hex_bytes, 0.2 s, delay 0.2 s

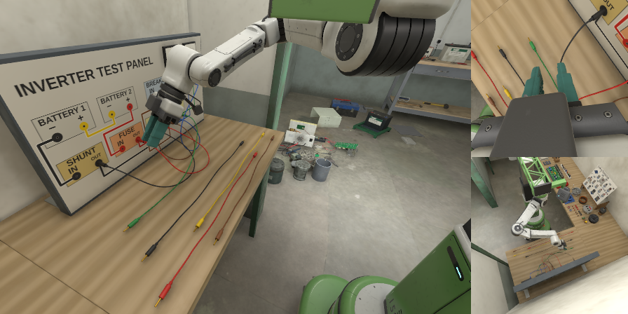R -219 307 505, -44 82 -37, -65 0 76, 24. Base. Camera 518, 3 57 82, 100 -5 0

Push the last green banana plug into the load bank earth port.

871759A568C27FD6ECBD5800800800
